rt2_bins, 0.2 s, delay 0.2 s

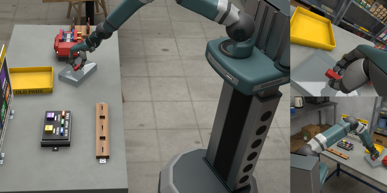R 598 -422 53, 13 9 -99, 62 -78 1, 19, tips 15 31 124, 21 63 125, 4 65 125. Base. Camera 1096 1080 1206, -39 -66 -64, -89 45 7

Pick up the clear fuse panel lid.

0 128 128 128 128 128 128 211 128 123 130 128 133 129 128 128 129 128 128 128
